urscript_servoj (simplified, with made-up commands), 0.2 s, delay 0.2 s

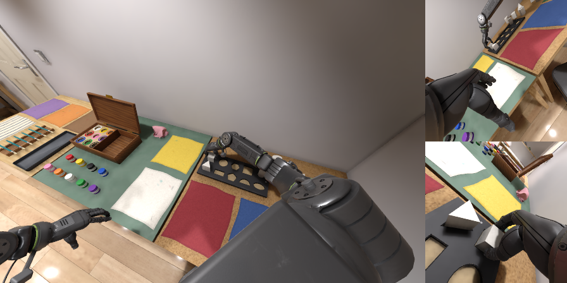R joints 24 37 -23 66 66 -51 -42, 558 -325 821, 0 0 -100, 82 57 0, 35, tips 12 14 104, 20 61 105, 6 61 105, -9 36 47, -18 35 43. L joints 16 57 -26 114 80 -67 -39, 422 222 962, 0 0 -100, -34 94 0, 81, tips 13 10 103, 18 -89 104, 3 -90 105, -11 -90 102, -24 -88 86. Torso joints 825. Base. Camera 121 -44 1495, 58 -38 -72, -55 -84 0
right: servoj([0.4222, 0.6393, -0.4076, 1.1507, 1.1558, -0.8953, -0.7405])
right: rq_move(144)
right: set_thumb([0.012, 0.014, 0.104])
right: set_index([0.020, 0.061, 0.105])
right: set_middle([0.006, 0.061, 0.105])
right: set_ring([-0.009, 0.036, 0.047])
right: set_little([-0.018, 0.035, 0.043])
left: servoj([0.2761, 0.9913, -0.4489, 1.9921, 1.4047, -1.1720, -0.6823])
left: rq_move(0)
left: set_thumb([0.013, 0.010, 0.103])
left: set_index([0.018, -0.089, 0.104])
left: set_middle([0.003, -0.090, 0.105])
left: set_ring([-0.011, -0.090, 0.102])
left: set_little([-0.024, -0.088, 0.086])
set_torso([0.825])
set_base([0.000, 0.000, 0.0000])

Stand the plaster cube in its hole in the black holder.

right: servoj([0.4222, 0.6324, -0.4082, 1.1336, 1.1590, -0.8865, -0.7553])
right: rq_move(191)
right: set_thumb([0.014, 0.031, 0.101])
right: set_index([0.019, 0.053, 0.103])
right: set_middle([0.005, 0.053, 0.103])
right: set_little([-0.018, 0.036, 0.042])
left: set_middle([0.003, -0.089, 0.105])
set_base([0.000, 0.000, 0.0001])
